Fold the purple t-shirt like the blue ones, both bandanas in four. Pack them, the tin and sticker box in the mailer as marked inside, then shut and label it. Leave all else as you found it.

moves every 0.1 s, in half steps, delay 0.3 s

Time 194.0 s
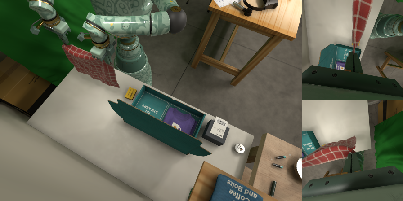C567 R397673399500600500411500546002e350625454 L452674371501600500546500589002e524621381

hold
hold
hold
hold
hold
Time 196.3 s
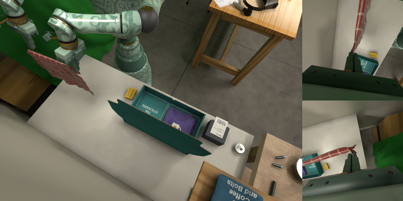C567 R362665381486596475412500547002e342630460 L417665352487596475545528585002e495621381

R475492468489500506500 L477492467489500506500
R484494479 L487494476493500504500
R493496490496500502500
L500498497
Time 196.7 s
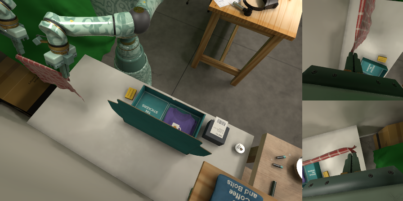C567 R355663373482593467412499547002e344631458 L410663344483593467544537582002e489623382

hold
hold
hold
hold
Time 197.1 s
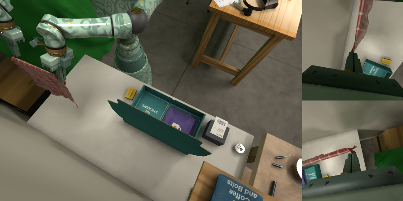C567 R352663370481591464412500547002e345632458 L408662340481592465543540581002e487623382

R501502501 L501502501
R500510500e500516497 L501512501e500518497
R500524500e497534494 L500524500e498538493
R500538500e496546493 L499536499e500550492
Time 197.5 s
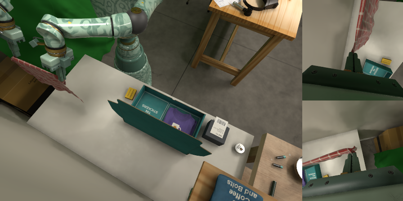C567 R352663370481591464412500547002e345632458 L408662340481592465543540581002e487623382

R499544499e494550494 L500544500e501552490
R500542500e494546494 L501544501e501550490
R501540501e494544494 L501540501e501546490
R501534501500500500500e493538496 L500534500e500540492
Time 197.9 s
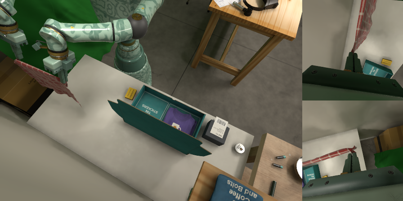C567 R352668370481591464412500547002e344639457 L408668340481592465543540581002e487631381

R500536500e493538496 L500534500e500540492
R499532501e493536496 L501532501e500538492
R500528503e493532496 L501528501e500534492
R501528501e493532496 L501528501e500534492
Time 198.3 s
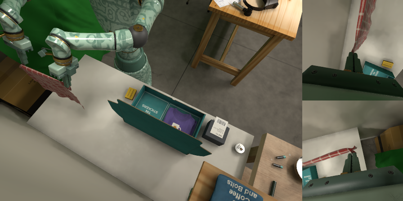C567 R353677370481591464412500547002e342648456 L408677340481592465543540581002e487641378

R500532500e494536494 L501532501e501536490
R500530500e493534496 L500530500e500534492
R501530501e491534495 L500530500e500534492
R500534503e491536495 L501534501e500538489
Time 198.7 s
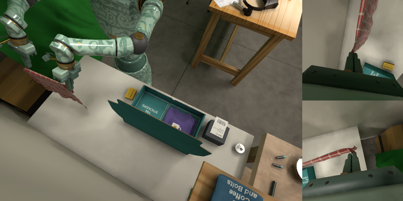C567 R352686370481591464412500547002e341658455 L408686340481592465543540581002e488651376

R500534503e491536495 L501534501e500538489
R500530500e491532495 L500530500e501534490
R500530500e491532495 L501530501e500534489
R501532501e491534495 L501532501e501536487
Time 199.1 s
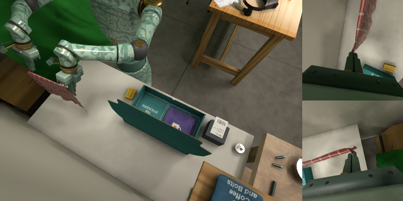C567 R352693370481591464412500547002e339666454 L408693340481592465543540581002e488659374

R501532501e489536495 L501532501e501536487
R500530503e489536495 L501530501e501536487
R500524503e489532495 L501526501e501532487
R500514503e491520495 L503514503e501520490
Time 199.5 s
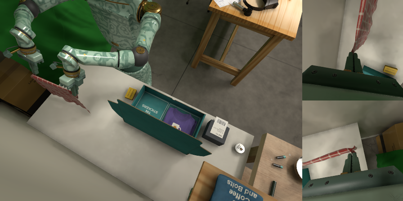C567 R352700370481591464412500547002e337672454 L408700340481592465543540581002e488665372

R502504504 L502502504
hold
hold
L501502501499500499500
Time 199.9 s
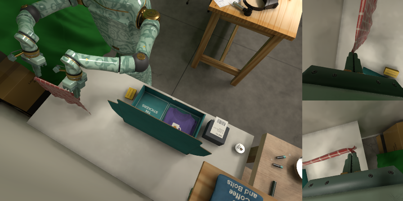C567 R352705370481591464412500547002e334679452 L408705340481592465543540581002e489672369

L501502499
R500500500
hold
hold
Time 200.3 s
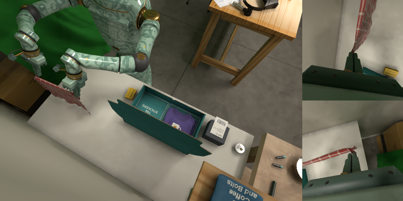C567 R352705370481591464412500547002e334678453 L408705340481592464544540580002e489672369

hold
hold
hold
hold
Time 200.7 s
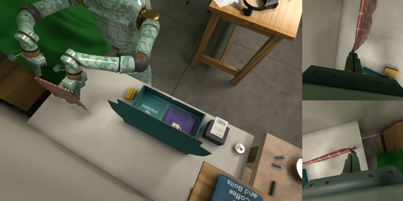C567 R353705370481591464412500547002e334678452 L408705340481591464544540580002e489672369

hold
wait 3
R503506503 L502508504499500501500
R506516506 L504516507
R509526511 L506526511
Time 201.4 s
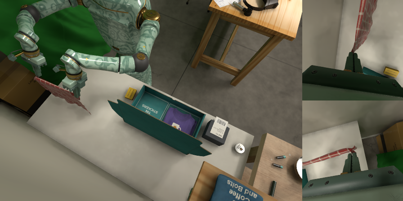C567 R352705370481591464412500547002e334678452 L408705340481592464544540580002e489672369

R510532515 L507534515
R513536521 L510538521
R515538525 L513538524
R516538529 L515538528
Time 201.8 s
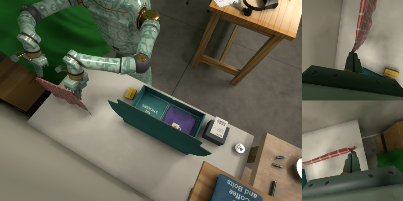C567 R353708371481591464412500547002e334680453 L409708342481591464543541580002e490674369

R516536529 L515536528
R516536529 L516536529
R518536531 L516536529
R516534532 L515536528
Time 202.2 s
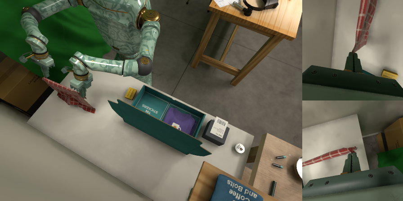C567 R356717376481591464412500547002e331685457 L411717346481591464543541580002e494678368

R516534532501500499500 L516534529501500499500
R516534529 L518534531
R518536531503500500500 L516534532501500499500
R516534532 L515534531
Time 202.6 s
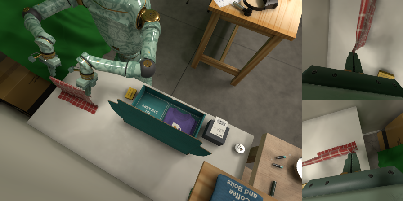C567 R360725383481591464412500547002e329689461 L415725353481591464543541580002e498682367

R516532532501500499500 L518534531503500500500
R519534532 L518534531
R519532532501500499500 L516532532501500499500
R518532534 L516532532
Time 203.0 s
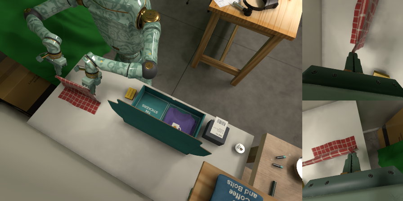C567 R363733390481592465412500548002e328693464 L418733359481592465543540581002e500685367

R518532534503500500500 L516532532501500499500
R518532534504498498500 L516532532504500498500
R518532534504500498500 L518532534
R518532534504500498500 L518532534503500497500
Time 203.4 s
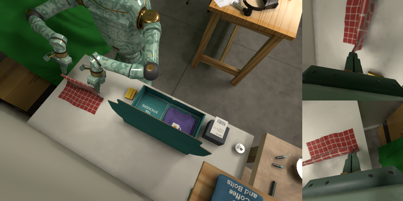C567 R367740397482592466412500548002e326696467 L422741366482592466544539581002e503689368

R518532534504500498500 L519532532504500498500
R519532535504500498500 L519532535504500498500
R521532536506500497500 L518532534504500498500
R519530535 L518532534506500497500
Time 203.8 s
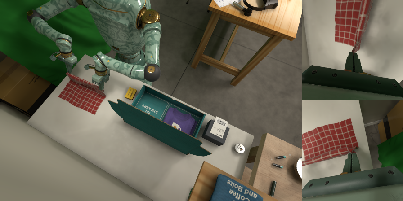C567 R372748405483593469412500547002e326701470 L426749374483593468544536582002e505694368

R519532535503500497500 L518530534504502496500
R519530535506500497500 L519530535503500497500
R518528536506500497500 L519530538504500498500
R521526536504500498500 L519528535506500497500
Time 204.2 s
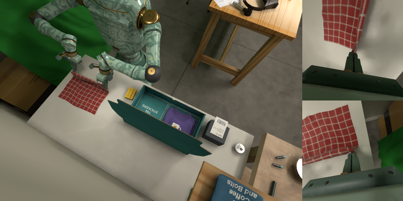C567 R376756412485595472412500547002e326705472 L430756381485595472545532583002e505697369

R519526538506500497500 L521526536506500497500
R521524539507500496500 L519524538507500496500
R522522541510500496500 L521522539510500496500
R521520539510500496500 L519520538510500496500
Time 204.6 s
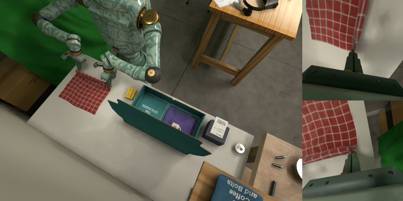C567 R380762419486596475412500548002e327707473 L434762388487596474545529584002e506701370

R521518536508500494500 L519518535510500496500
R516514529507500496500 L516514529507500496500
R510508521506500497500 L512508520506500497500
R506504511 L504504510
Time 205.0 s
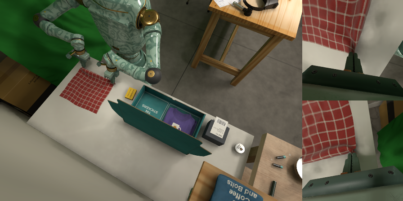C567 R385767429490598482412500548002e327711476 L439768397490598481546521586002e506704371

hold
hold
hold
hold
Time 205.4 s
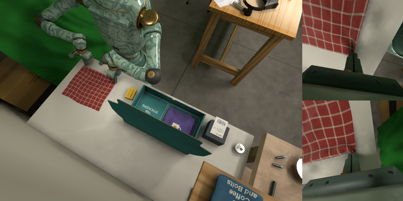C567 R387769432492598485412500548002e327712476 L441770401491598485547518587002e506705371

R500500503501500499506 L502500504501500499510
R500500503503498500510 L504500507504500496515
R499500504504498498500 L504498507506500497500
R499500504504500498506 L504498507506500497509
R499500504504500498500 L506500508506500497500
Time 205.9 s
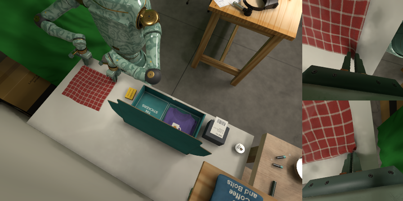C567 R386769433492599486412500547012e327712476 L441770402493599486547516587017e506705371

R500500506504500498506 L503500508506500497508
R500500506503500497500 L503500508507500496500
R499498504503500497500 L504498507507500496500
R500494503504502498500 L503494506
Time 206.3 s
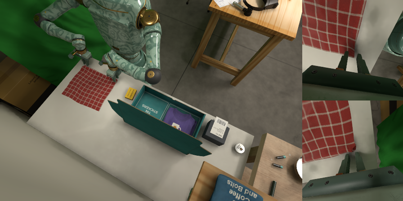C567 R386769434493599489412499547024e327711476 L442770403495599490547511588034e506705371

R500488503504506498503 L502490504503500500503
R500482503503508497500 L502482504504500498500
R500476503503512497500 L503476506506500497500
R501472501506512497500 L502474504506500497500
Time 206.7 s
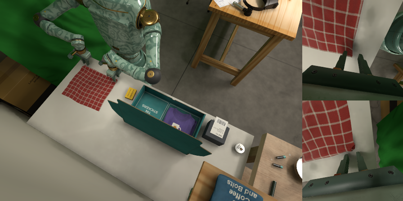C567 R386769434495600492412500548027e327710477 L442769404497600494547507588037e506704371

R500472500506512497503 L503474503506500497503
R500478500503510497500 L503480503
R500486503503506497500 L500486503503500497500e499494499
R500492503 L500492503e500502500
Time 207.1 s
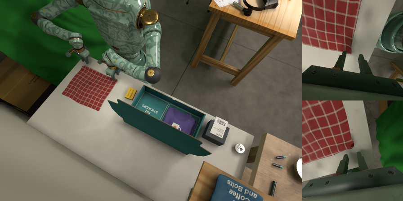C567 R386763435497600495417500555030e326707475 L443764405499600498547503588040e506701370

hold
hold
hold
R498496496500506500500 L498496496
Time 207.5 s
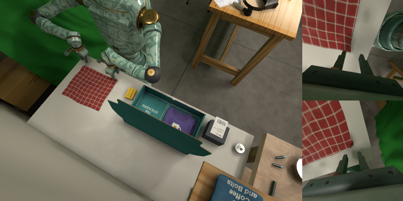C567 R386761435498600497419500559030e325704475 L443762405501600500547500588040e506699369

R496490493500514500503 L496490490
R493484487500522500500 L492484482
R490480482501530499500 L488480478
R488480480501534499500e498486496 L487480473
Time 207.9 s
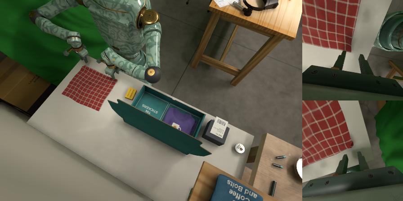C567 R386760434498600497422500563033e325703474 L443761404501600499547500588040e506698369

R487480479500534500503e498488496 L487482473
R487482479500534500500 L488482475500500503500
R487484479501534499500 L488484475
R488486478501536499500 L488486472
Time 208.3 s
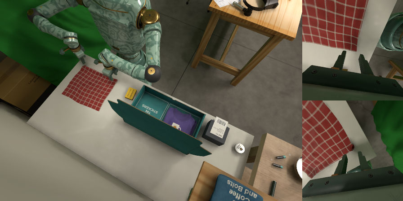C567 R383756430498600498437501578036e325700473 L440757399501600500547500588040e505696369

R488490478500536500503 L488488475
R487492476500534500500 L488490475
R487492476501534499500 L488492475
R487494476501534499500 L488494475
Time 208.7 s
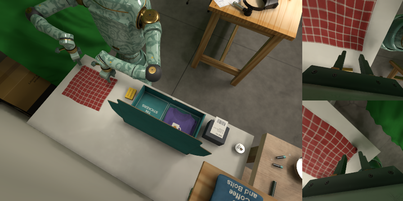C567 R380753425499600499460500592039e325697472 L437754393499600500547500588040e506694368

R487498476500536500500 L488498475500500500500
R487500476500534500500 L488500478
R487502476500534500500 L490502479
R485504475499536501500 L490502479
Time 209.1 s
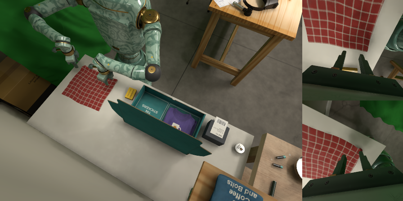C567 R377752419500600501490499599039e325694469 L434752387500600500547500588040e505693368

R485506475499536501500 L491504478
R485508475500534500500 L490508479
R487510473500534500500 L490510479
R485512475499532501500 L490510479
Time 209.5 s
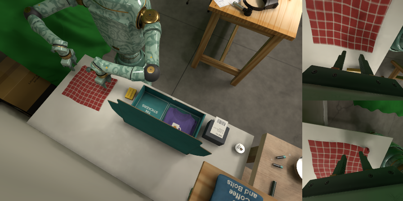C567 R374752414500600500514500599039e326693468 L432753383500600500547500588040e504693368

R487514476497530500500 L492510482
R490512482497524500500 L494508486
R493506487500516500500 L494506492
R497502494500508500500
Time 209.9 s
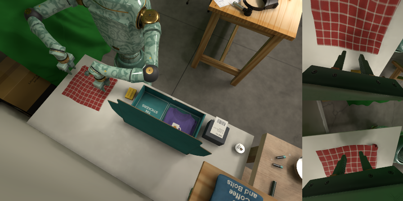C567 R371755408500600501538500592039e327693466 L430755378500600500547500588040e502695369

hold
hold
hold
R501506501 L503506503
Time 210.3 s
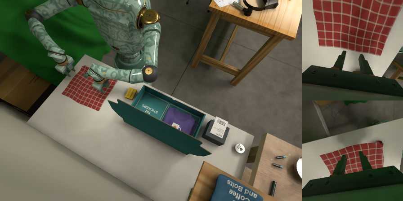C567 R370757406500600500548500588039e328694465 L429757376500600500547500588040e501696369

R503512503 L504512507500498500500
R503520503 L504520510500496500500
R503526503 L505528513500496500500
R504532504 L505532513500494500500
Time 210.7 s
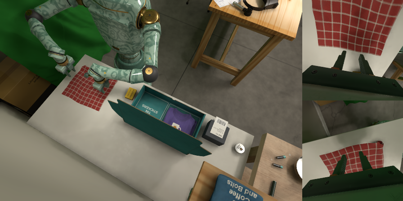C567 R370758406500600500548500588039e328695465 L429758377500600500547500588040e502697369

R503532503 L503534508500494500500
R500532503 L502532504
R499528501 L502530504
R501522501 L503524503
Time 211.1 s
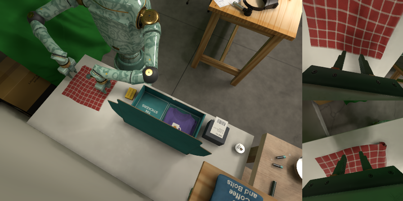C567 R370764406500600500548500588039e328698465 L430764379500600500544500590040e502700370

R501514501 L501518501
hold
R500502500
hold
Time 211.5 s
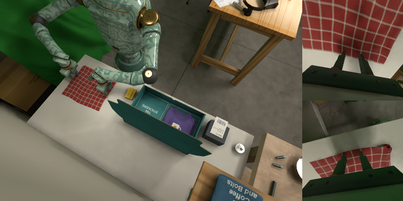C567 R370770406500600500548500588039e329702465 L430771379500600500543500590040e502704371

hold
hold
R500502503 L500502500
R500504503 L500504500
R500506500 L501506501
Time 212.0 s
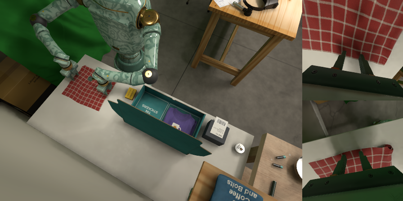C567 R370770406500600500548500588039e329703465 L430771379500600500543500590040e502704371

R500506500 L501506501
R501504501 L501506501
R501506501 L500506500
hold
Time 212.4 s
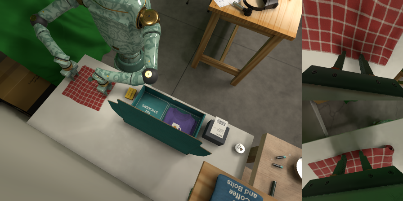C567 R370772406500600500548500588039e329703465 L430772379500600500543500590040e502705371

L501506501
hold
hold
hold
hold
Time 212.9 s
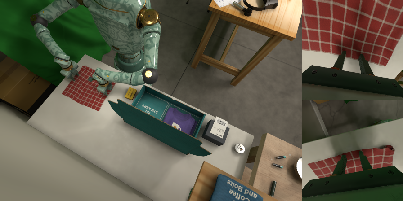C567 R370772406500600500548500588039e330703465 L430772379500600500543500590040e502705371

hold
R500506500500500500497 L500506500500500500496
hold
L501504501
hold
R500506503501500499497 L500506500500500500497
R500504503
hold
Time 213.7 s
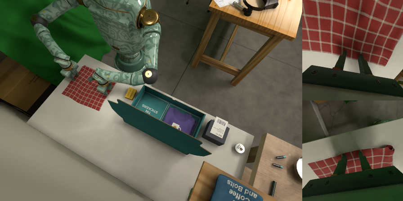C567 R370772406500600500548500588036e330703465 L430772379499600500543500590036e502705371

R500506500
R501506501500500500496 L501504501500500500496
hold
R500506503 L500506500
hold
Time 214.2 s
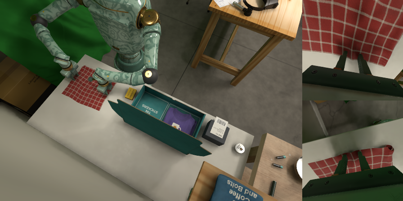C567 R370772406500600500548500588029e329703465 L430772379500600500543500590029e502705371

R500506503501500501497 L500506500500500500496
R500506503501500501497
hold
hold
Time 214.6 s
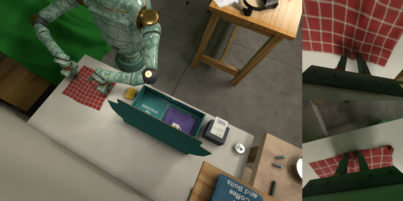C567 R370772406500600499548500588026e329703465 L430772379500600500543500590025e502705371

L501504501
hold
L500506500
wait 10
L501504501
hold
L500506500
hold
hold
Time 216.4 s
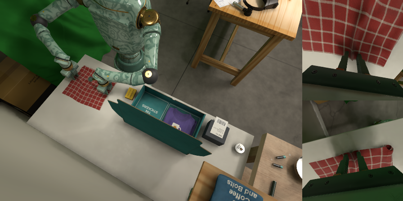C567 R370772406500600500548501588026e330703465 L430772379500600500543500590025e502705371

hold
hold
hold
hold
hold
hold
hold
R500508500
hold
R499506501
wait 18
R499508501501500499496 L501506501500500500497
hold
R500506503
hold
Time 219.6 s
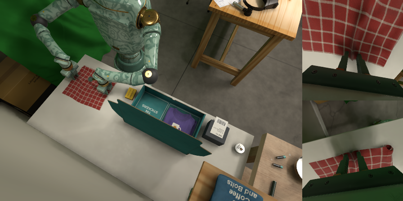C567 R370772406500600500548500588022e330703465 L430772379499600500543500590022e502705371

hold
hold
hold
hold
hold
hold
hold
R500508503
hold
R500506503
hold
hold
hold
hold
hold
hold
hold
R500508503
hold
R500506503
hold
hold
hold
hold
hold
hold
hold
R500508503
hold
R500506503
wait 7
R500508503
hold
R500506503
hold
hold
hold
hold
hold
hold
R500508503500500500496 L500506500501500499496
hold
L501506501500500500500
R499506501
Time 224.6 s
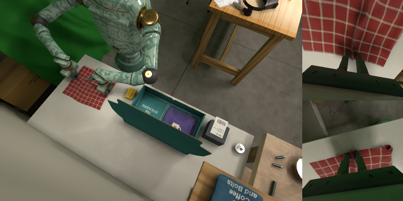C567 R370772406500600500548500588022e329703465 L430772379499600500543500590022e502705371

R499506501501498501497 L501506501500500500496
hold
R501506501500500500497
hold
